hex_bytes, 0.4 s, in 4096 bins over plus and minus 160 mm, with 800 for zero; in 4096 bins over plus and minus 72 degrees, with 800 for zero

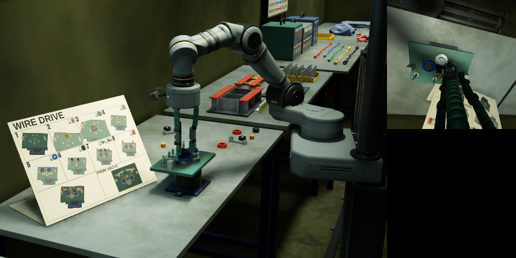R -28 557 1543, 0 100 1, 52 1 -86, 35. Base. Camera 699, 0 31 95, 100 -1 0

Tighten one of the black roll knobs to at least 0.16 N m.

80480180A80080343CBAA800800800
